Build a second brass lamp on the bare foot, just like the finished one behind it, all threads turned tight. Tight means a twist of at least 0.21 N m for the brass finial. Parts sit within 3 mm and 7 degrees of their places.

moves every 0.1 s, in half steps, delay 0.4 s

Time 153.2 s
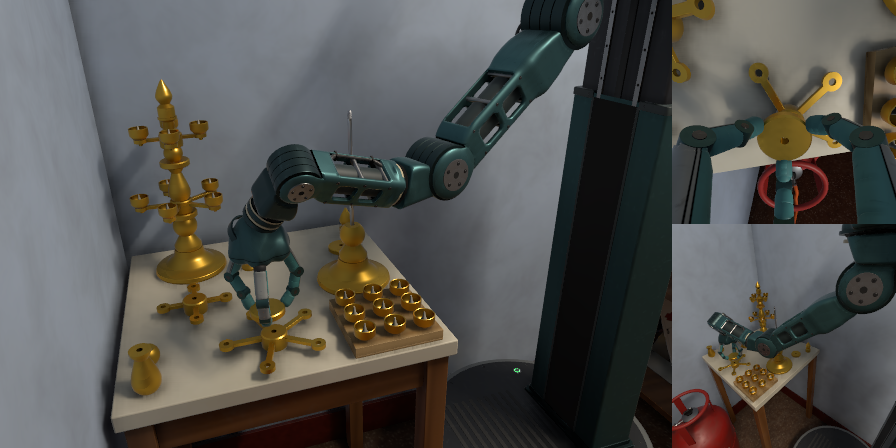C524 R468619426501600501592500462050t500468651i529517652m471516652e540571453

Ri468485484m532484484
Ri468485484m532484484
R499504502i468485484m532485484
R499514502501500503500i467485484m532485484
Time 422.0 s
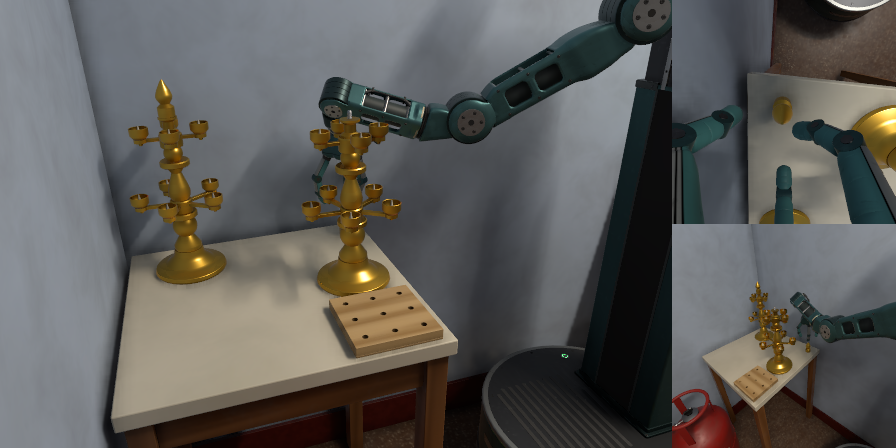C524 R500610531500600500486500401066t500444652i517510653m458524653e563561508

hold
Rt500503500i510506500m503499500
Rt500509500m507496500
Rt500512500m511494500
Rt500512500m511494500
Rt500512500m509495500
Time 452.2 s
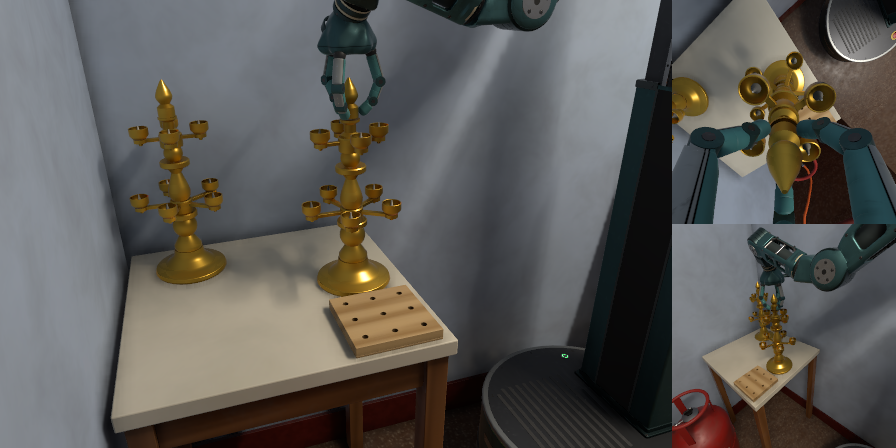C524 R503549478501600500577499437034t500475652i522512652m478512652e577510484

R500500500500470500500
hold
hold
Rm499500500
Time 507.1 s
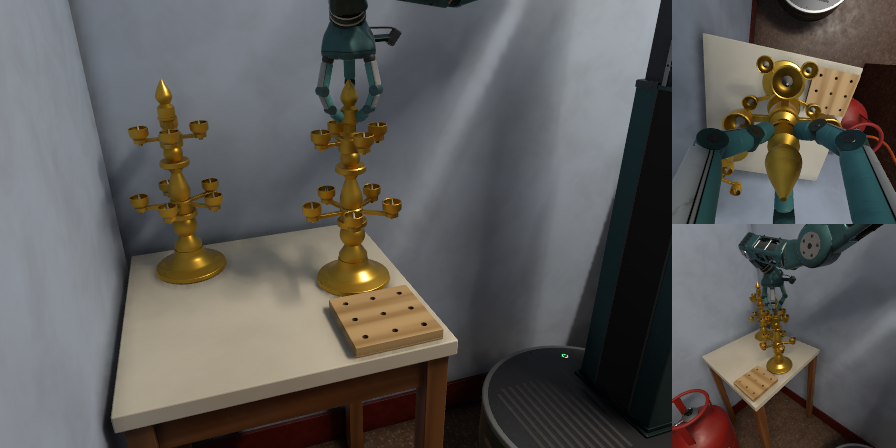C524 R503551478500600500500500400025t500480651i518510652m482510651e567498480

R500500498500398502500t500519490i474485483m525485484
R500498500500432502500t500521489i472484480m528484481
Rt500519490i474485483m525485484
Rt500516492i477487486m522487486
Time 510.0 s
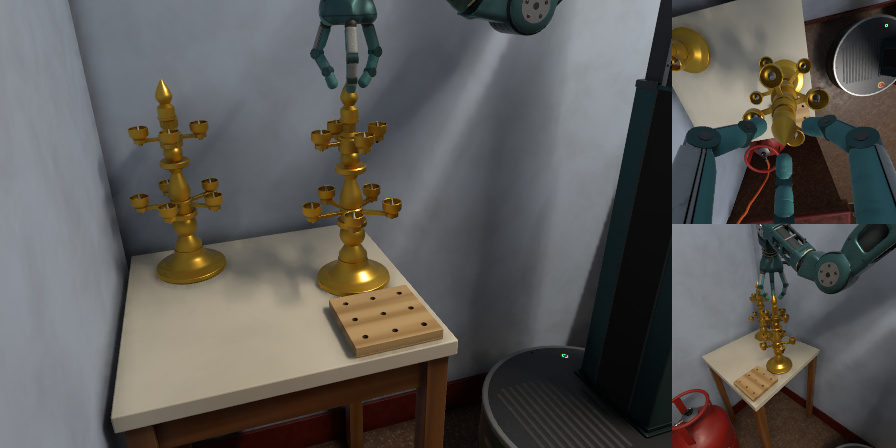C524 R503532478498600500591501458043t500471653i526515652m474515653e575509485

R561526541513496532500
R569550555519498528500
R567570563522498522500
R559586563524498518500
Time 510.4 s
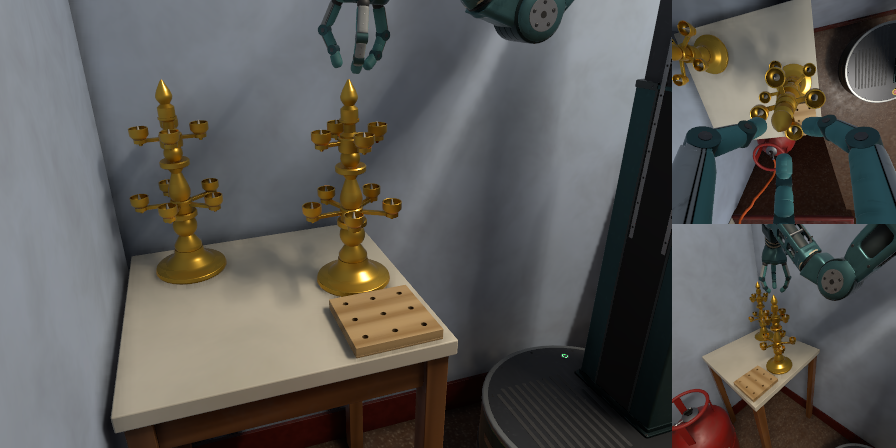C524 R508530481482598503590518460043t500471653i526515652m474515653e584517486

R549594559524496514500
R531604547520492512500
R511614532512490512500
R488618516500488514500
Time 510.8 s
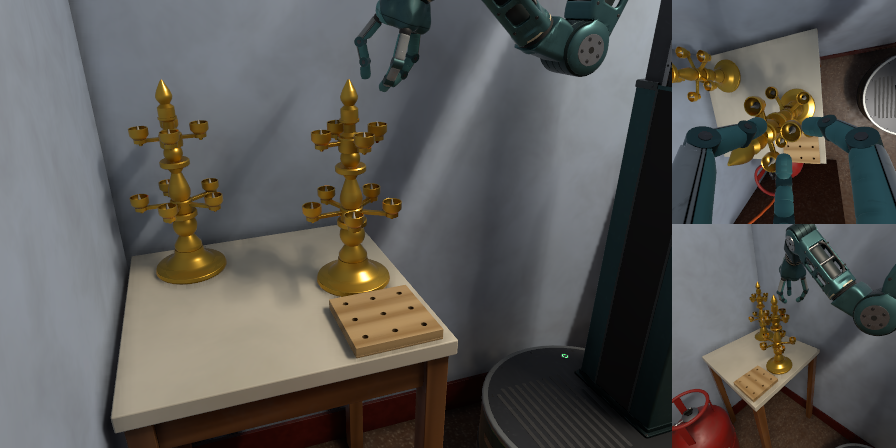C524 R521542493465592516586539466043t500471653i526515652m474515653e610531494

R468612503490488516500
R454594495480490516500
R448576491474494513500
R456550491476498510500
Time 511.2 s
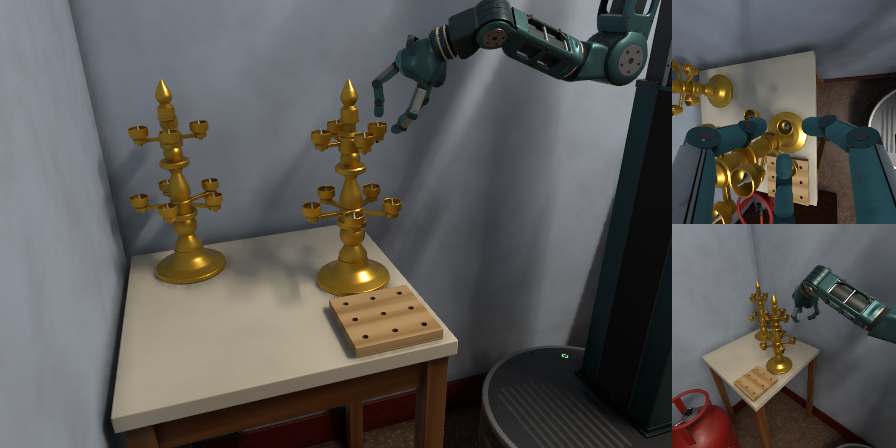C524 R524565501455587522584549475043t500471653i526515652m474515653e628534499

R470528491480500508500
R484510496
hold
hold
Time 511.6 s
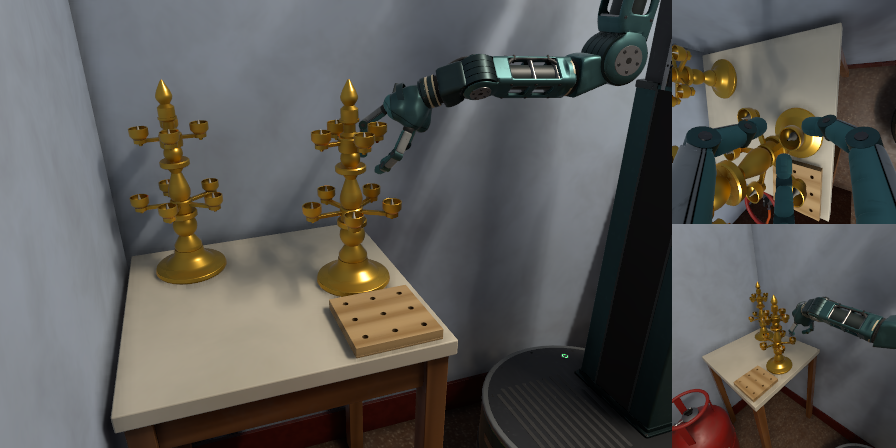C524 R514582499447584505580552470043t500471653i526515652m474515653e625534500

hold
hold
Rt500487500i492496501m490506500
Rt500477502m489506500
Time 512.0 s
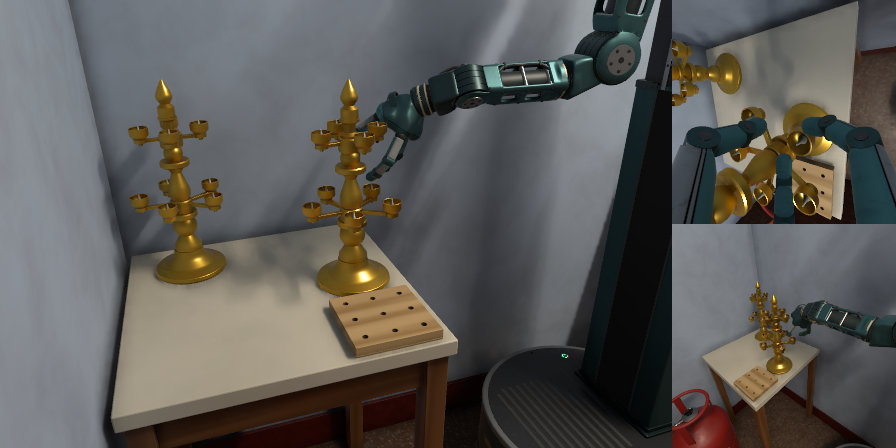C524 R513583498445584502579552469043t500471653i526515652m474515653e623534500

Rt500477502i492496500m489506500
Rt500477500m491505500
Rt500479498
Rt500483498
Rt500489499
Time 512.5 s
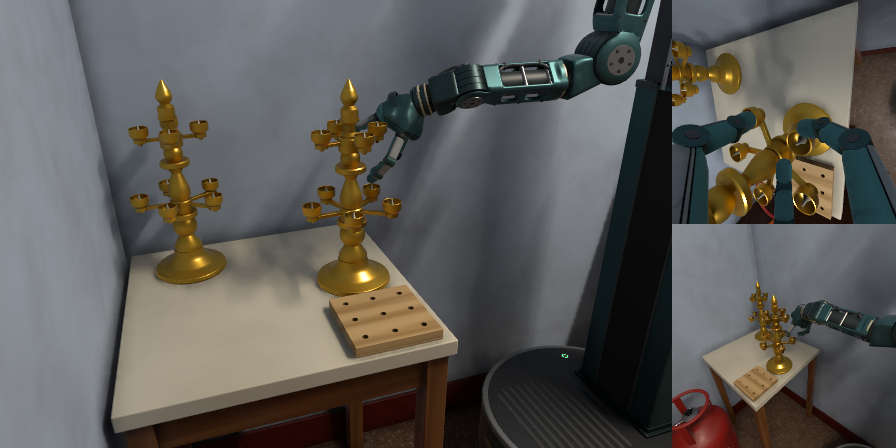C524 R513583498445584502579552469059t500450655i519511653m464521653e623534500

Rt500492500
Rt500495500
hold
hold
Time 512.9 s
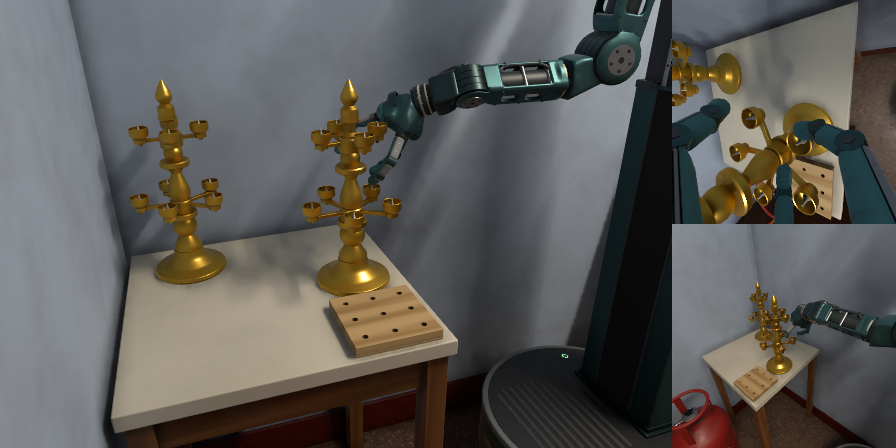C524 R513583498445584502579552469077t500427653i517510653m459524653e623534500

R500512500t500497499
R500524500
R498530500500502498500
R498528500
R498522500
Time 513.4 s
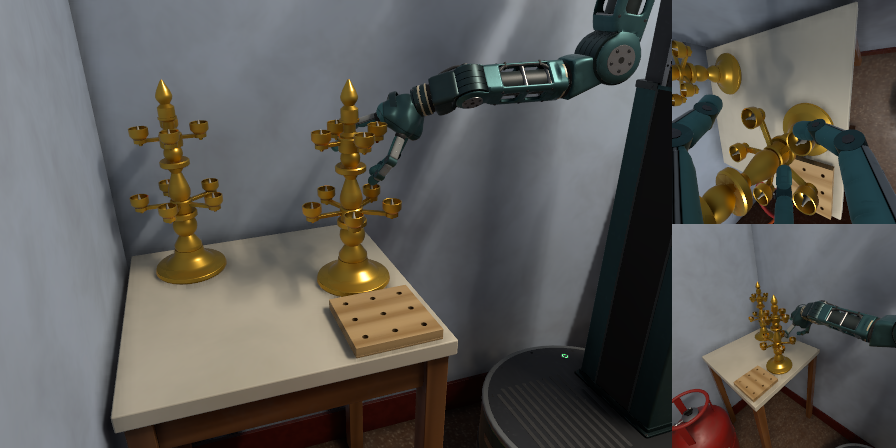C524 R513583498445584502579552469081t500422653i517510653m459524653e623534500

R500516500
hold
hold
hold
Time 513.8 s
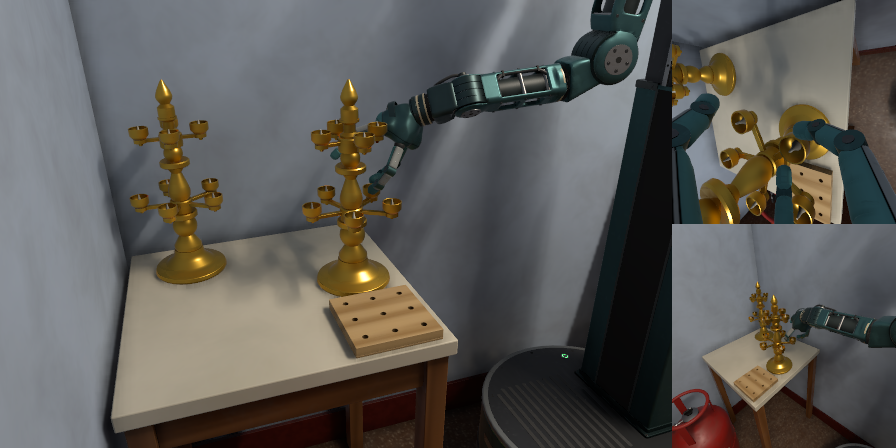C524 R513589498446584503579552468082t500420652i517510653m459524653e621534499

hold
Ri497499500m505497499
Rm505497500
hold
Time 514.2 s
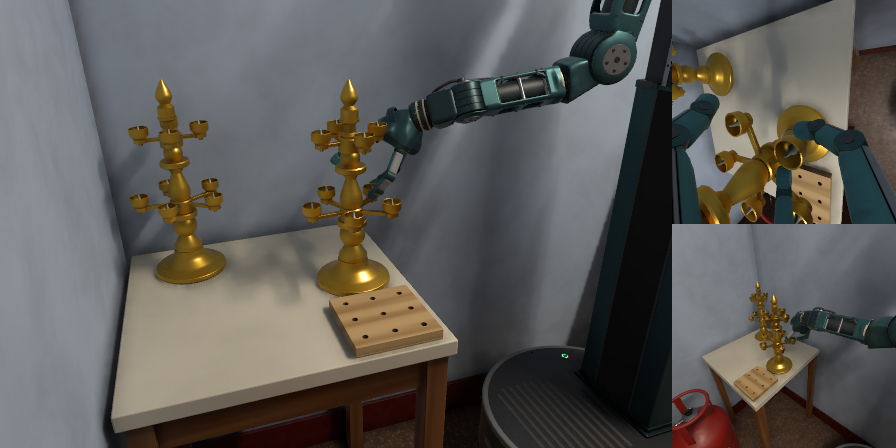C524 R513590498446584503579552468082t500420652i517510653m459524653e621534499

Ri497499500m504498500
Rm504498500
Ri497498500m504498500
Ri497498500m504498500
Rm504498500
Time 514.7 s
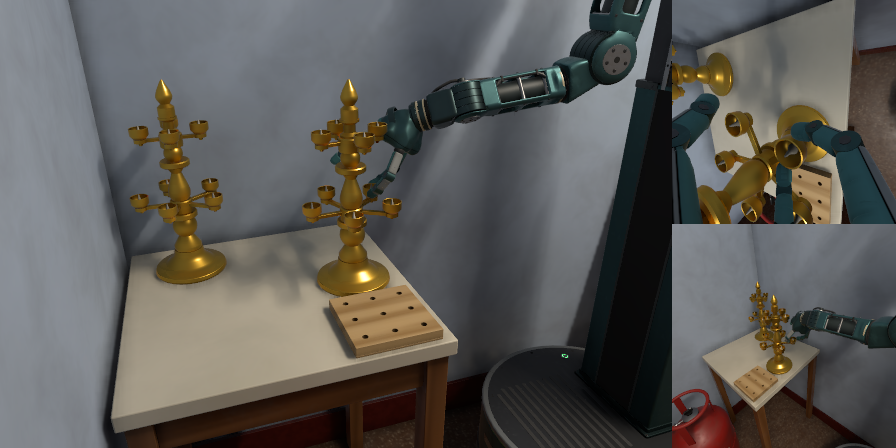C524 R513590498446584503579552468076t500420652i515508653m463521653e621534499

Ri496498499
hold
hold
R506500496
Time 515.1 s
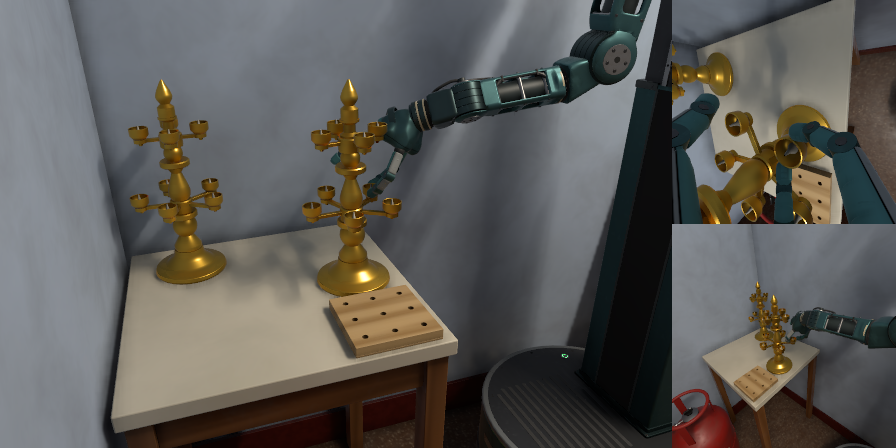C524 R513590498446584503579552468074t500420652i513507653m465520653e621534499

R510500492
R508500494
R504500498
hold
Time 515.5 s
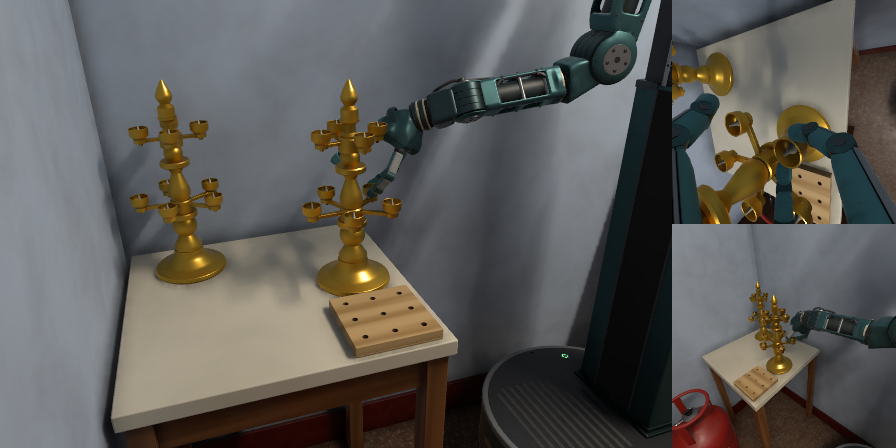C524 R513590498446584503579552468074t500420652i512507653m465520653e621534499

hold
hold
hold
R500500498
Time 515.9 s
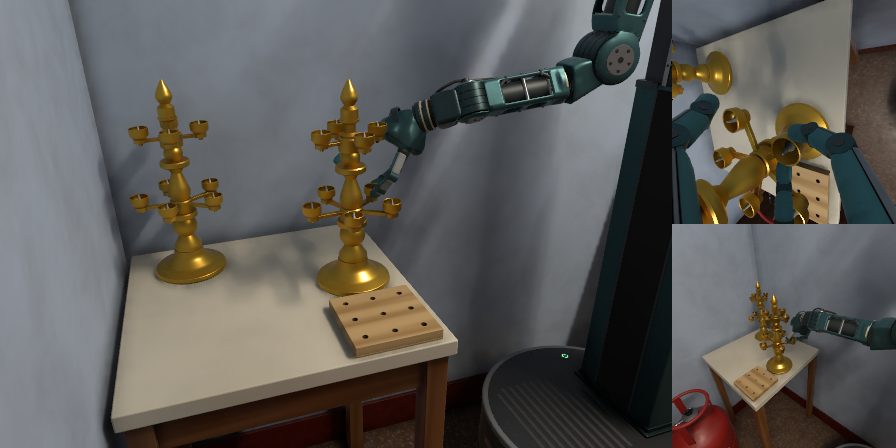C524 R514590497446584503579552468073t500420652i512507653m465520653e623534499

hold
hold
hold
R504500496
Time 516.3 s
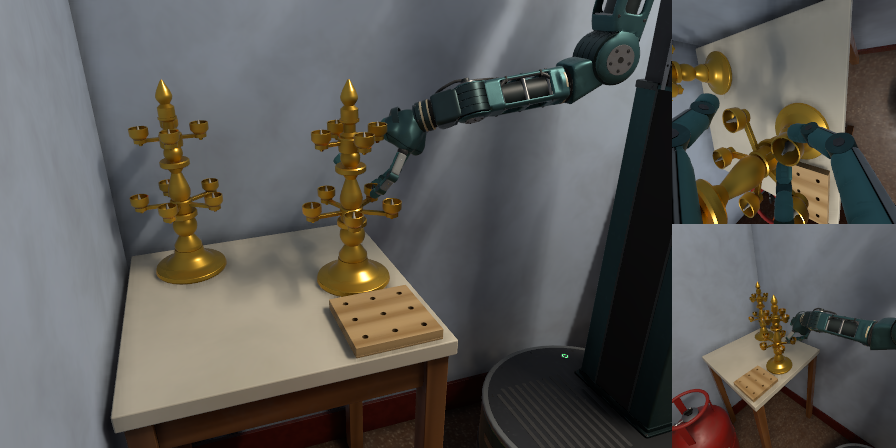C524 R514590497446584503579552468072t500420652i512507653m466520653e623534499

R508500492
hold
hold
hold
R500500500i503501500m495503500
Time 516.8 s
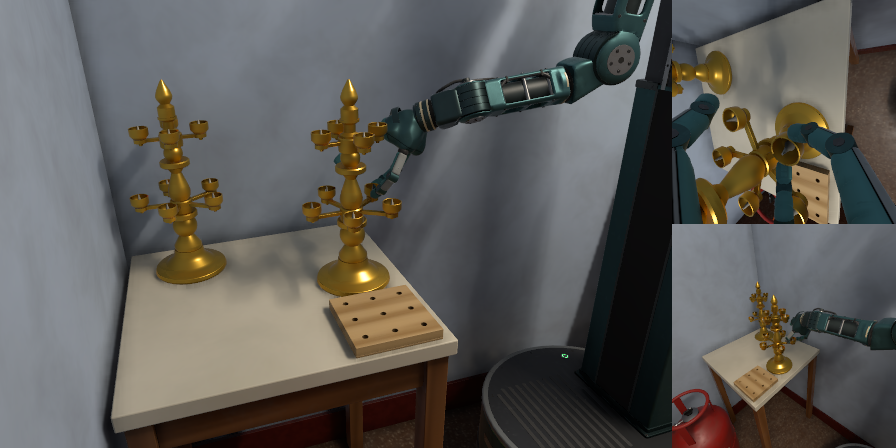C524 R515590497446584503579552468072t500420652i512507653m466520653e623534499

Rm494503501
Rm494504501
Ri503501500m495503500
Rm498501499
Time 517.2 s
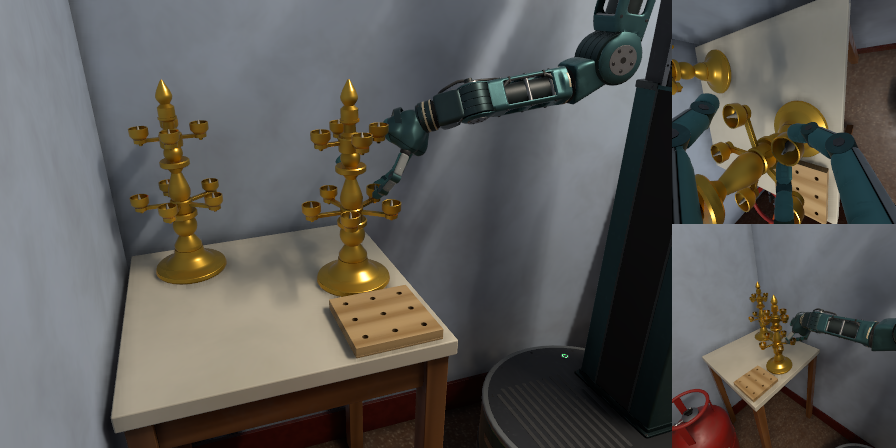C524 R515590496446584503579552468073t500420652i512507653m465520653e623534499

Ri503501500m499501499
Rm500500499
hold
Ri501500499
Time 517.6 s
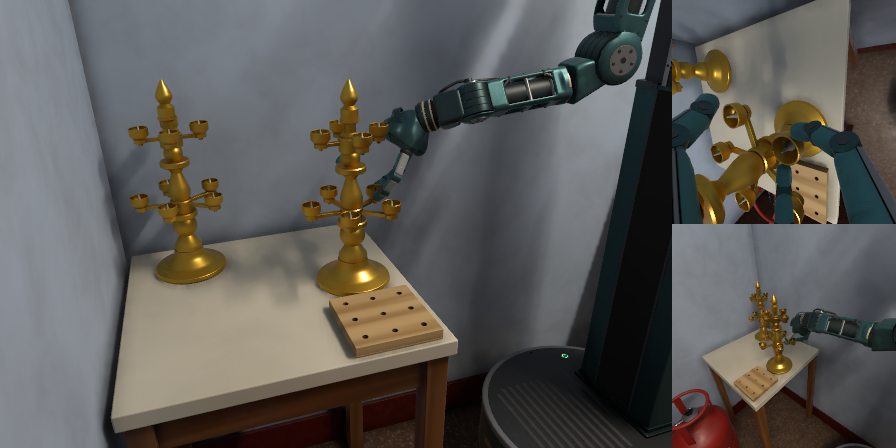C524 R515590496446584503579552468081t500420652i515509653m458524653e623534499

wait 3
R500484500
R502468500
R506460500502500500500
R512458502508500496500
R524442500520500488500
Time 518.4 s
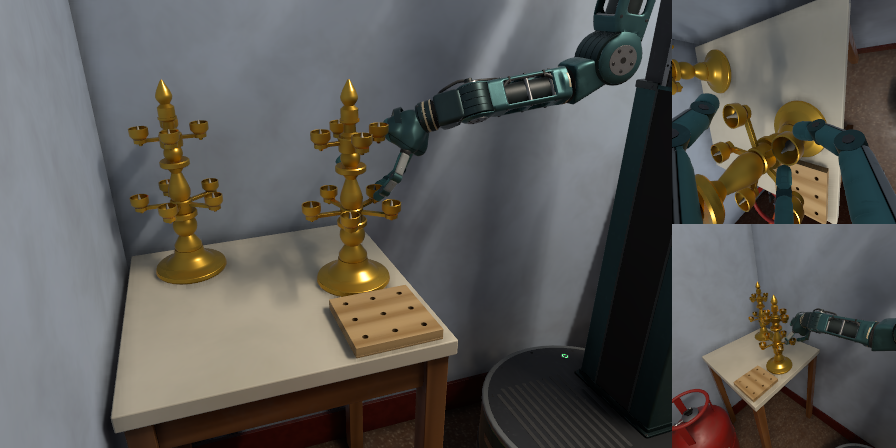C524 R515589496446584503579552468082t500420652i517510652m458524653e624534499

R536426499532498481500
R542404491537496473500
R538388485533496469500
R520380478521496468500
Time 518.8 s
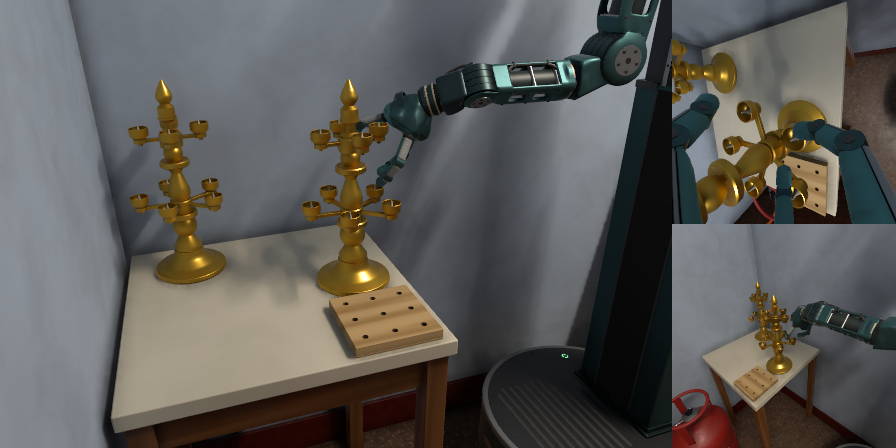C524 R518579497449586508581551471082t500420652i517510652m458524653e626534500

R499380474509496472500
R467386467494496478500
R443394463484498482500
R425406458478498482500
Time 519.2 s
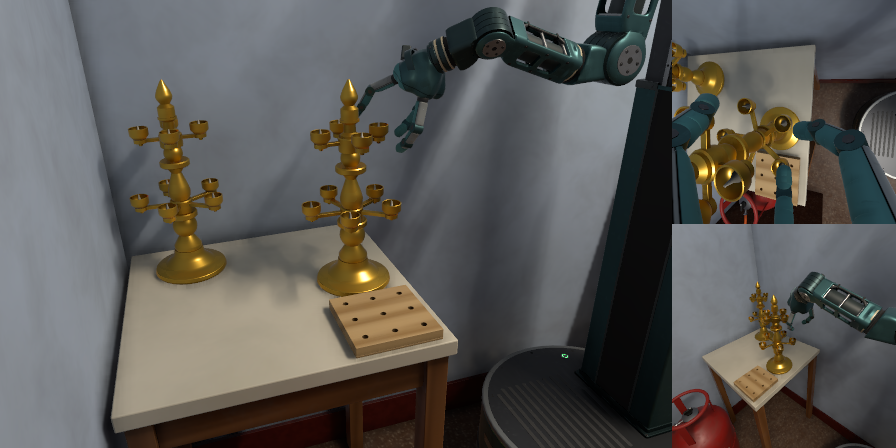C524 R526558495466590526591539483082t500420652i517510652m458524653e621534497

R419422454476496482500
R425448458476496476500
R439472463479494474500
R459492473484494476500
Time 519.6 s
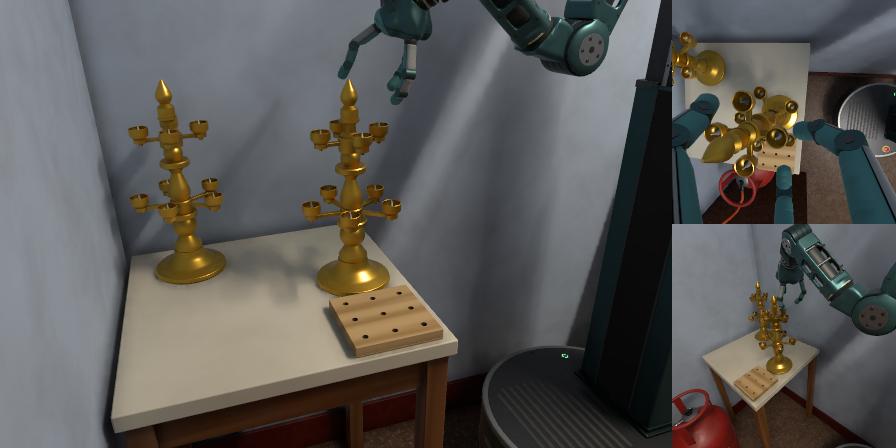C524 R514534485480597515596522483082t500420652i517510652m458524653e596525489

R478504486488496482500
R492504494
hold
hold
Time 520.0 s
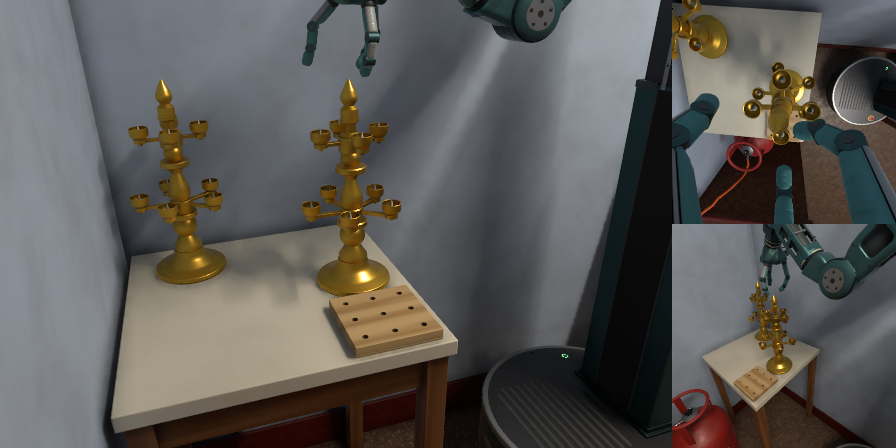C524 R503530478498600502599502485082t500420652i517510652m458524653e576510487

R500500500500500500500
hold
hold
hold
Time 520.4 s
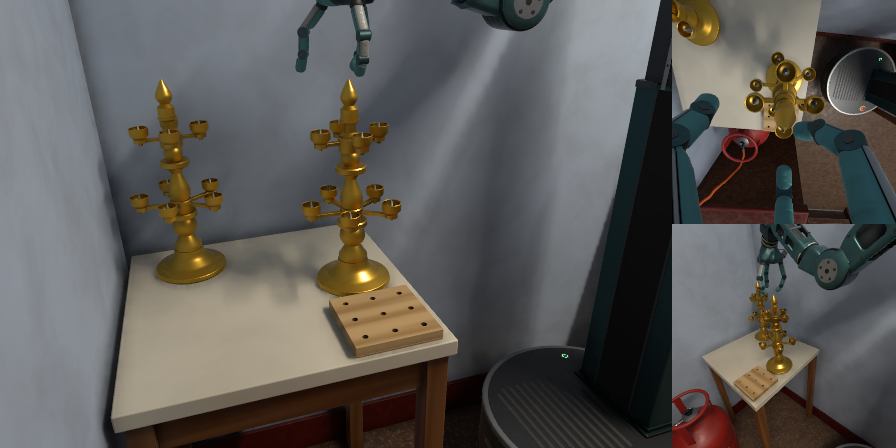C524 R503530478500600500599500486082t500420652i517510652m458524653e574508487

hold
R502500500t500518501i510506501m505497500
Rt500524501m510494500
Rt500522500i508504500m511494500
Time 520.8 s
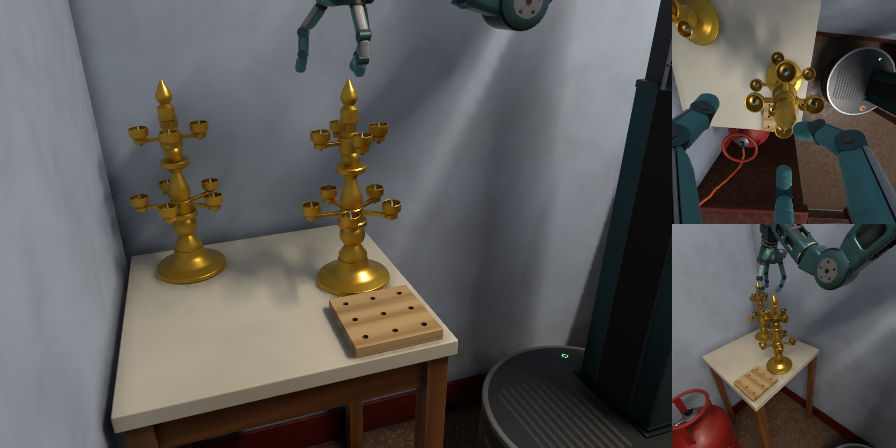C524 R503530478500600500599500486082t500420652i517510652m458524653e574508487

Rt500515500m511494500
Rt500511500m505497500
Rt500512500m504498500
Rt500512500
Rt500513500
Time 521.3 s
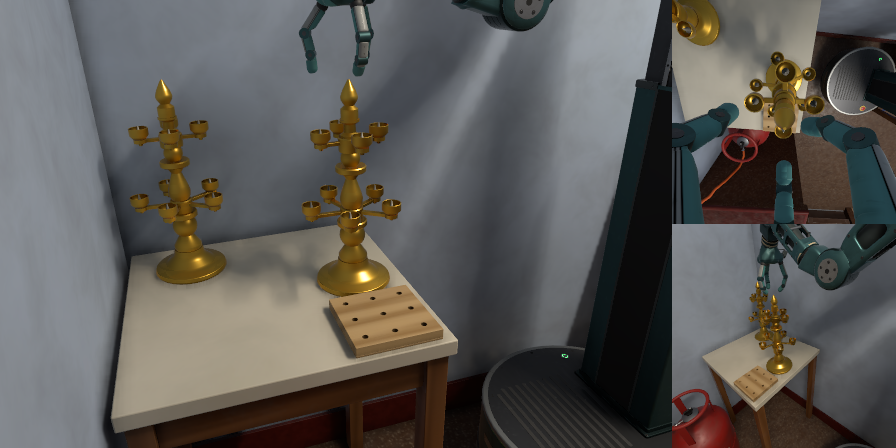C524 R503530478500600500599500486066t500444653i526515653m468518653e574508487

Rt500506500i499499500m502499500
Rt500503498i495497498m506497498
Rt500503500i501500500m500500499
Rt500503499i499499499m501499499
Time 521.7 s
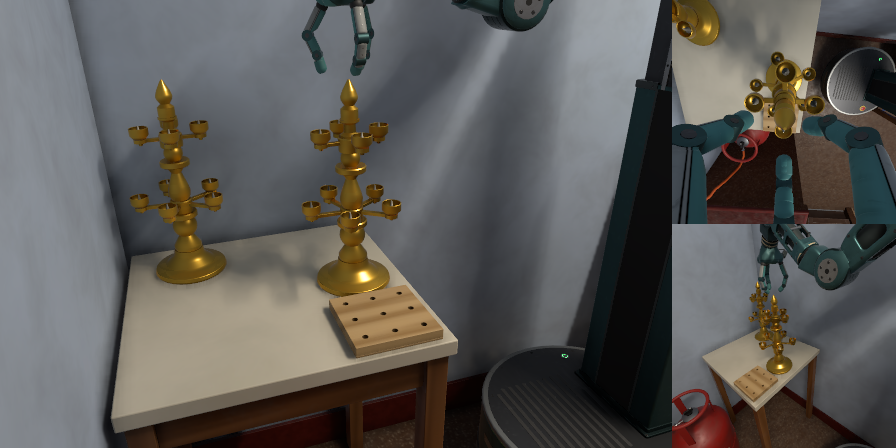C524 R503530478500600500599500486050t500462653i527515653m473516653e574508487

Rt500506499i496497499m504498499
Rt500508498i490494497m509495497
Rt500507498i491495497m509495497
Rt500498501i506504502m494504502
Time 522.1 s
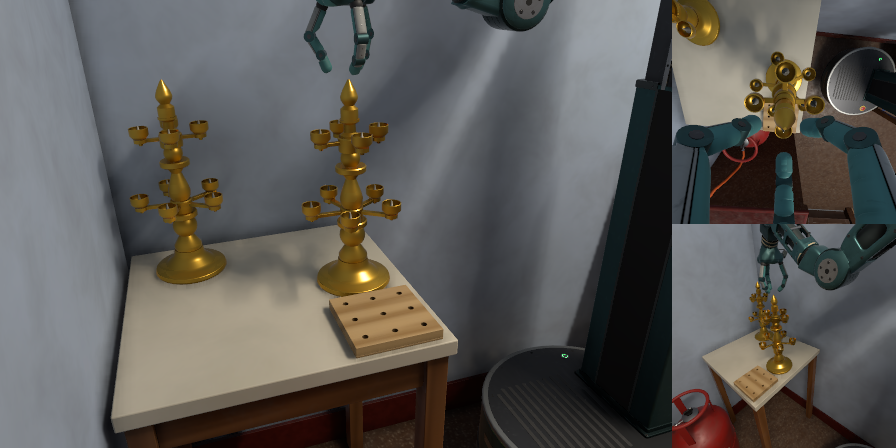C524 R503530478500600500599500486044t500467652i525515652m475514652e574508487

hold
R500510500t500496502
R500526502
R502544502
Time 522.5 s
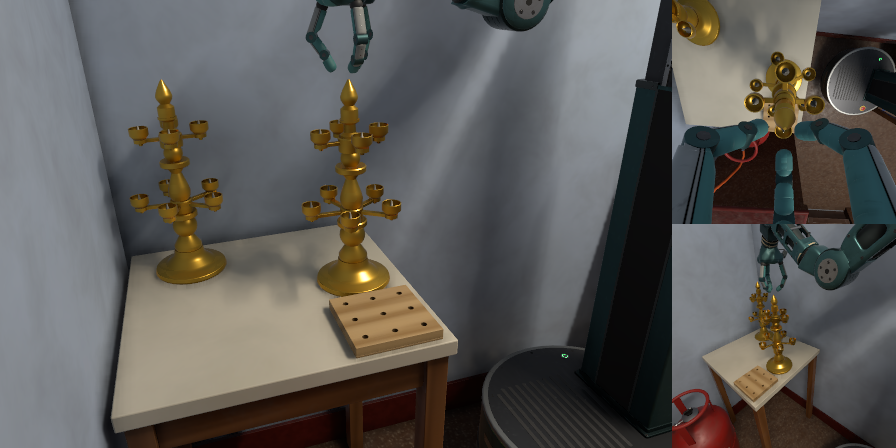C524 R503530478500600500599500486027t500474650i517510649m483510649e574508487

R502558502
R500562500
R500560500
R500548500500502502500
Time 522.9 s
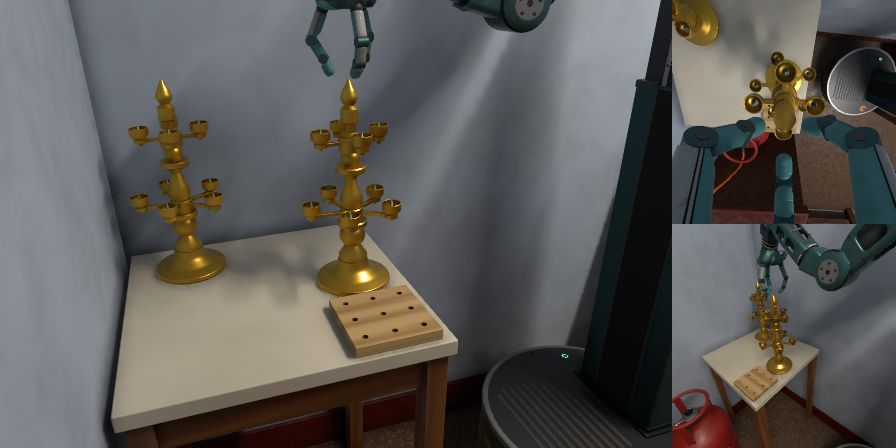C524 R503533478500600500599500486045t500469652i526515652m474515652e576510488

R502534500
R500518500
R500508500
hold
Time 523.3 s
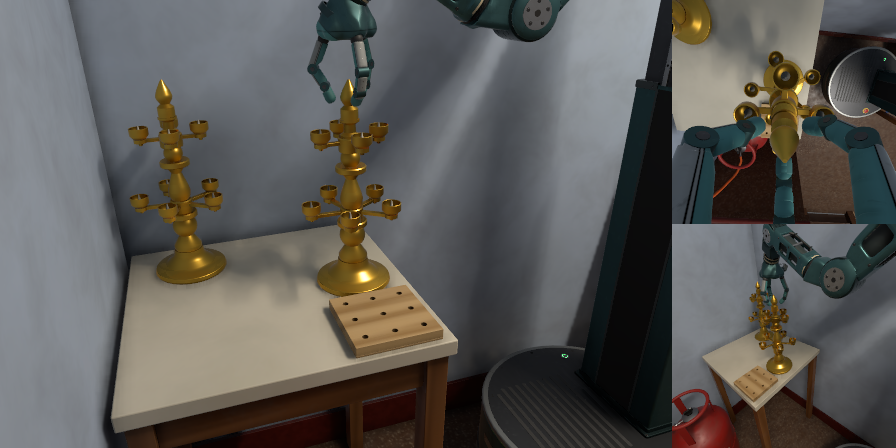C524 R503547478500600500599500485045t500469652i527515653m474515652e580514489

hold
hold
Rt500506500i495497500m505497500
Rt500511500i490494500m510494500
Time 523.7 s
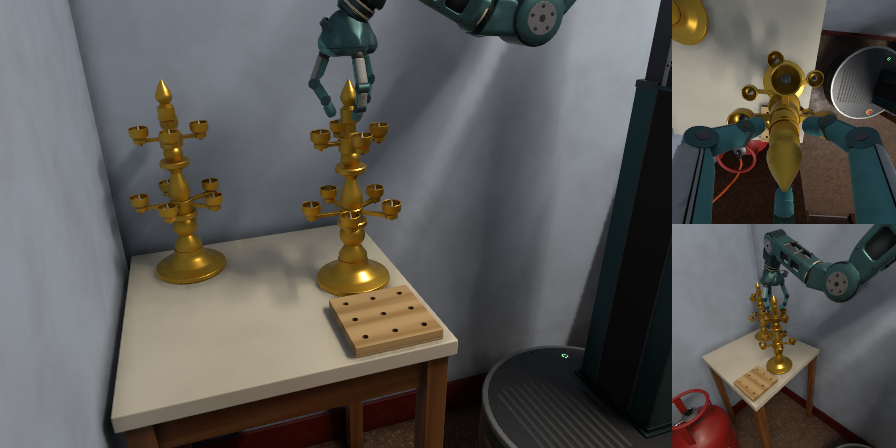C524 R503549478500600500599500485045t500469652i527515653m474515652e581515489

Rt500512500i489494500m510494500
Rt500503499i496498499m504498499
Rt500506496i492495495m508495495
Rt500512494i485492491m515491491
Rt500510496i488493494m512493494
